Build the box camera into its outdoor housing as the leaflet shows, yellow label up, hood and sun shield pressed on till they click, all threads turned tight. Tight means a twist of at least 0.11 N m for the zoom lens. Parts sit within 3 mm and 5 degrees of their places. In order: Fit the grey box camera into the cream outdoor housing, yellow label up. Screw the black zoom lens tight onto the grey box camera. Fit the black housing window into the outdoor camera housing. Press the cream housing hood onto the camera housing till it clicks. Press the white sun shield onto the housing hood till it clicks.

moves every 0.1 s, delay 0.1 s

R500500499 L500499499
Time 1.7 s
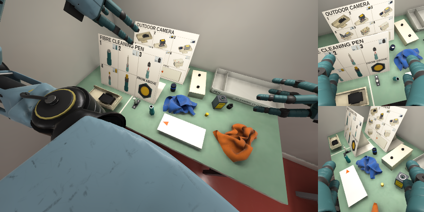C558 R584563301441549564578515560112t519434631i519566631m481566631r481434631e609587209 L470538348533576555578510439112t519566631i519434631m481434631r481566631e395544299 E539559

R500498499 L500498499
R500493499e500494500 L500494498e500494500
R499487498e500487500 L500487498e500487499
R499480498e500480500 L499479498e500480499
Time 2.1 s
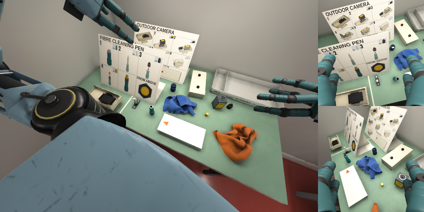C558 R584562301441549564578515560112t519434631i519566631m481566631r481434631e609588210 L470538348533576555578510439112t519566631i519434631m481434631r481566631e395544299 E539559

R499473498e500475501 L499473498e501476503
R500467499e501470503 L499467498e502472506
R500466499e501469502 L500466499e502470505
R500469499e501470501 L500469499e501470502
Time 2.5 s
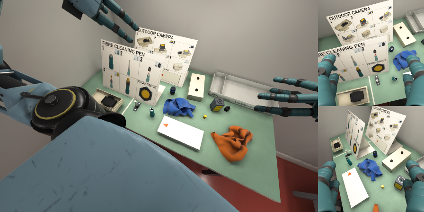C558 R584561301441549564578515560112t519434631i519566631m481566631r481434631e609588210 L470537348533576555578510439112t519566631i519434631m481434631r481566631e396545300 E539559

R500472499e500472500 L500471499e500472501
R500472498e500473500 L500472498e500472500
R500472498e500473500 L500471498e500473501
R500473498e500474500 L500473499e500473500
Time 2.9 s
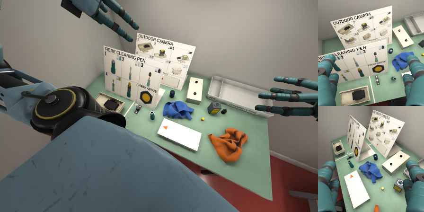C558 R584561301441549564578515560112t519434631i519566631m481566631r481434631e609586210 L470536348533576555578510439112t519566631i519434631m481434631r481566631e396544301 E539559

R500473499e500474500 L500473499e500474501
R500474499e500474500 L500475499e500474499
R500474499e500474500 L500474498e500474500
R499474498e500474500 L500474498e500474500
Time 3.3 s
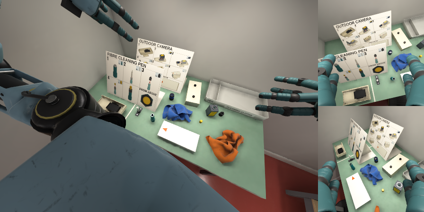C558 R584561301441549564578515560112t519434631i519566631m481566631r481434631e609587210 L470536348533576555578510439112t519566631i519434631m481434631r481566631e396544301 E539559

R499474498e499475500 L500474498e500474500
R500473498e500474500 L500473499e500473500
R500474499e500474500 L499474499e500474500
R500474499e500474500 L499473499e500474500
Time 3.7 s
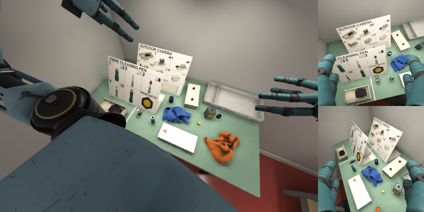C558 R584561301441549564578515560112t519434631i519566631m481566631r481434631e609586210 L470536348533576555578510439112t519566631i519434631m481434631r481566631e396543301 E539559

R500476499e499475499 L499475498e499475499
R500479499e498477497 L500479498e498475494
R499486498e498484497 L500486498e498482495
R499493498
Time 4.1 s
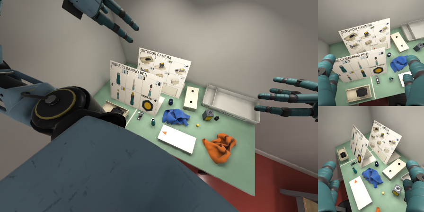C558 R584562301441549564578515560112t519434631i519566631m481566631r481434631e609588210 L470537348533576555578510439112t519566631i519434631m481434631r481566631e396545300 E539559

hold
hold
hold
R501504503499507502500t500511500i500490500m500490500r500510500
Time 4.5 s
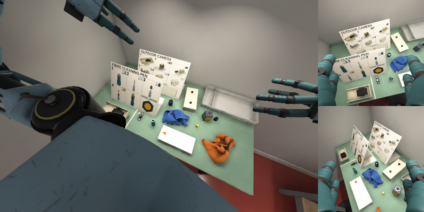C558 R584563301441549564578515560112t519434631i519566631m481566631r481434631e609587209 L470538348533576555578510439112t519566631i519434631m481434631r481566631e395544299 E539559

R502512507499515505500t500512500i500488500m500488500r500512500
R503525512498525507500t500511500i500489500m500489500r500511500
R504536516497531507500t500510499i500490499m500490499r500510499
R505549519497533505500t500511500i500489500m500489500r500511500
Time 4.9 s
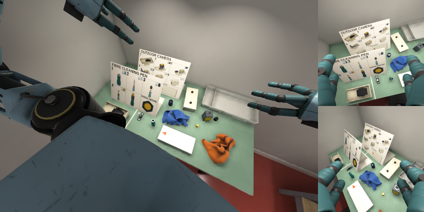C558 R585568304451547573587520545092t519446631i519554632m481554632r481446632e607590206 L470538348533576555578510439112t519566631i519434631m481434631r481566631e395544299 E539559

R505558521498532502500t500511500i500489500m500489500r500511500
R504565520499528498500t500501500i500499500m500499500r500501500
R503568518500523496500t500511499i500483499m500483499r500517499
R503569516500518494500t500504500i500496500m500496500r500504500
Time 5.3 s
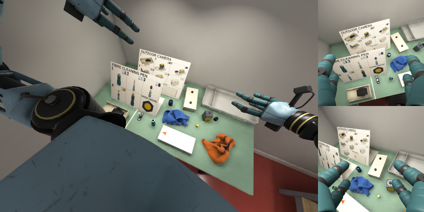C558 R587587312478549584597523512074t519456631i519546631m481546631r481454631e601597200 L470538348533576555578510439112t519566631i519434631m481434631r481566631e395544299 E539559

R503570515501514493500i500496500m500496500r500504500
R503571514501511492500i500501500m500501500r500499500
R503572513501509491500
R503573512502506491500
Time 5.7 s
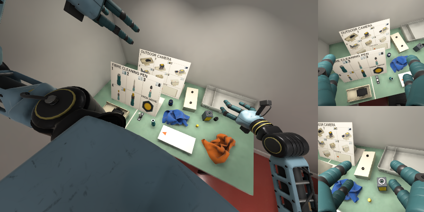C558 R589607317493549587598517498063t519461631i519540631m481540631r481461631e592605197 L470538348533576555578510439112t519566631i519434631m481434631r481566631e395544299 E539559

R503573512502504492500
R503573511502501492500
R503572510503500492500
R503566508502499493500
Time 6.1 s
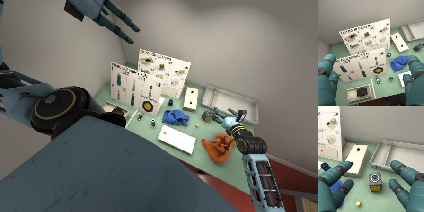C558 R590634323503547588599507493063t519461631i519539631m481539631r481461631e584611197 L470538348533576555578510439112t519566631i519434631m481434631r481566631e396544299 E539559

R503558507502499494500
R502546505502498496500
R502535503501499497500
R501520501501499498500
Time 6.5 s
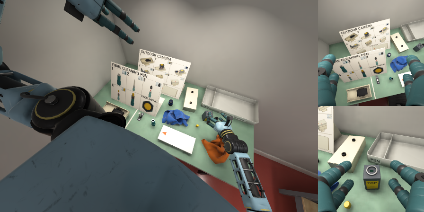C558 R591653325504544590600501495063t519461631i519539631m481539631r481461631e581612201 L470538348533576555578510439112t519566631i519434631m481434631r481566631e395544299 E539559

R501510499
hold
hold
R500499499
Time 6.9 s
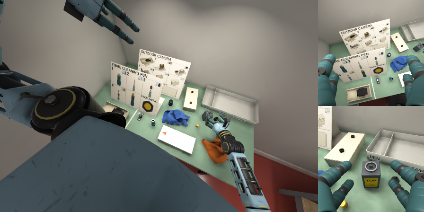C558 R591656326504543590600500495063t519461631i519539631m481539631r481461631e581612203 L470538348533576555578510439112t519566631i519434631m481434631r481566631e395544299 E539559

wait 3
R500499498
hold
R500499498
R500499498
hold
hold
R500509502
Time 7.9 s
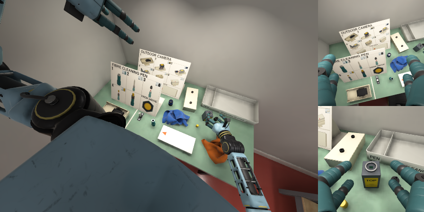C558 R591656326504544590600500495063t519461631i519539631m481539631r481461631e581612203 L470538348533576555578510439112t519566631i519434631m481434631r481566631e395544299 E539559

R500520506
R500534512
R501542515
R501542516
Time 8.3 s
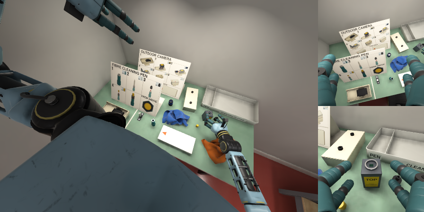C558 R591662328504543590600500495063t519461631i519539631m481539631r481461631e581612207 L470538348533576555578510439112t519566631i519434631m481434631r481566631e396544300 E539559

R502537515
R502528514
R502519512
R502510508
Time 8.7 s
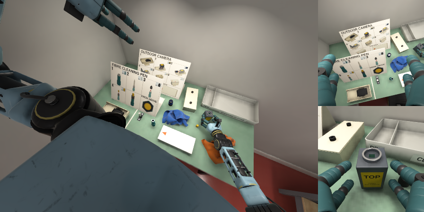C558 R591675333504543590600500495063t519461631i519539631m481539631r481461631e582609220 L470538348533576555578510439112t519566631i519434631m481434631r481566631e395544299 E539559

hold
R501501500
Rt500505500i500495500m500495500r500505500
hold
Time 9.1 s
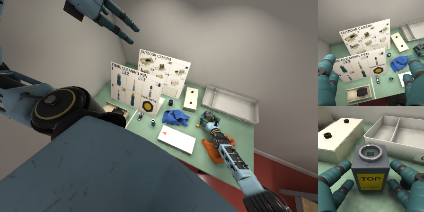C558 R592677336504543590600500495063t519461631i519539631m481539631r481461631e582607226 L470538348533576555578510439112t519566631i519434631m481434631r481566631e395544299 E539559

Rt500505500
Rt500505500i500495500m500495500r500505500
Rt500505500i500495500m500495500r500505500
Rt500505500i500495500m500495500r500505500
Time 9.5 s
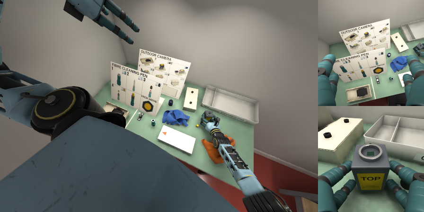C558 R592678336504543590600500495052t519466631i519535631m481535631r481465631e582607226 L470538348533576555578510439112t519566631i519434631m481434631r481566631e395544299 E539559

Rt500505500i500495500m500495500r500505500
Rt500501500i500494500m500494500r500506500
Rt500505499i500493499m500493499r500507499
Rt500515495i500477493m500477493r500522493
Rt500525491i500464485m500464485r500536485
Rt500528489i500460481m500459481r500540481
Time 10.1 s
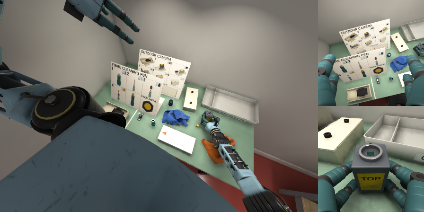C558 R592678336504543590600500495043t519471631i519530631m481530631r481470631e582607226 L470538348533576555578510439112t519566631i519434631m481434631r481566631e395544299 E539559

Rr500539482
Rt500526490
hold
Rt500526491
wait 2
R500499498500500500500
hold
L502501498500501500500
L508503498498502499500
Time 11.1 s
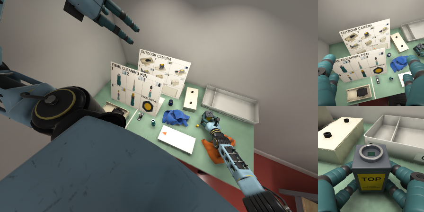C558 R592678336504544590600500495041t519472630i519529631m481529631r481472631e582607226 L470538348533576555578510439112t519566631i519434631m481434631r481566631e395544299 E539559

L516508499496505498500
L526514499493508497500e505494510
L536521499490510496500e506492513
L545528497486513494500e509492518
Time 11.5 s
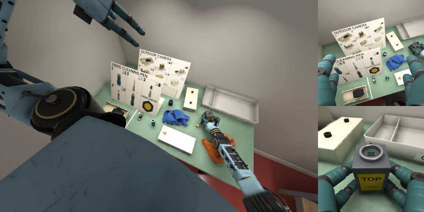C558 R592678336504544590600500495041t519472630i519529631m481529631r481472631e582607226 L476541348538578549575505434112t519566631i519434631m481434631r481566631e396543301 E539559

L553534493482514492500e511496524
L559541489478515489500e515497527
L564548483473514487500e518499530
L567554476468513485500e520504532
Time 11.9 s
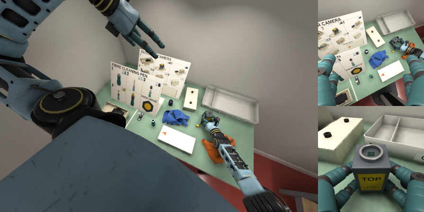C558 R592678336504544590600500495041t519472630i519529631m481529631r481472631e582607225 L494553346551582525563484424112t519566631i519434631m481434631r481566631e400541308 E539559

L568559469463510483500e522511533
L567563462458505482500e523518533
L564566458454499482500e524526531
L559569454450493483500e525534527
